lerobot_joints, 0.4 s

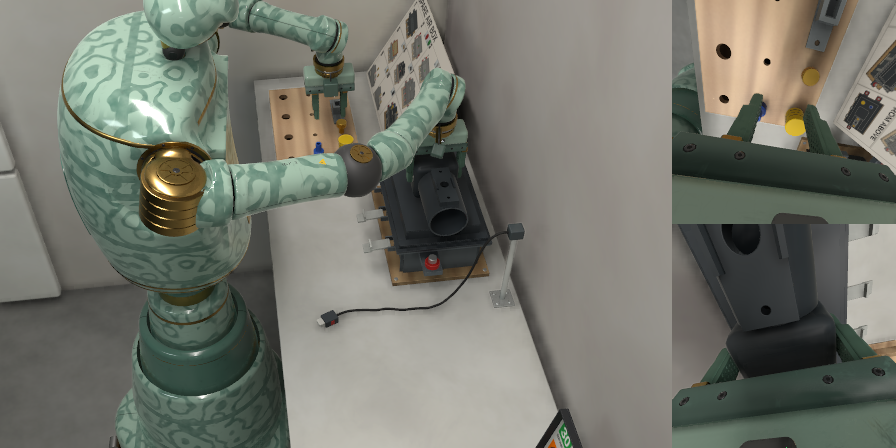R joints 84 -13 -82 43 109 -108 -3, 534 79 184, 0 0 -100, -100 -5 0, 91. L joints 9 65 -16 125 102 -117 -10, 336 364 131, 0 0 -100, 100 5 0, 50. Torso joints 363. Base. Camera 245 -1229 1397, 4 70 -72, 100 -7 -1
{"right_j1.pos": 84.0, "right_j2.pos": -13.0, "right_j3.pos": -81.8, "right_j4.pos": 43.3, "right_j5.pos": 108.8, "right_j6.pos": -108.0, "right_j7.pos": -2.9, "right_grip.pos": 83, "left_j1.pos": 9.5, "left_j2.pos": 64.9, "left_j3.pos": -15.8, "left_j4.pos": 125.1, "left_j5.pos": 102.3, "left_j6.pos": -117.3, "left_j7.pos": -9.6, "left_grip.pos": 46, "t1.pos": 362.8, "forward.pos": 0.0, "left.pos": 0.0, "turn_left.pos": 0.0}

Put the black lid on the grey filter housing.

{"right_j1.pos": 83.6, "right_j2.pos": -12.8, "right_j3.pos": -82.0, "right_j4.pos": 43.7, "right_j5.pos": 108.4, "right_j6.pos": -107.7, "right_j7.pos": -2.9, "right_grip.pos": 100, "left_j1.pos": 9.5, "left_j2.pos": 65.0, "left_j3.pos": -15.8, "left_j4.pos": 125.2, "left_j5.pos": 102.3, "left_j6.pos": -117.3, "left_j7.pos": -9.5, "left_grip.pos": 46, "t1.pos": 362.6, "forward.pos": 0.0, "left.pos": 0.0, "turn_left.pos": 0.0}
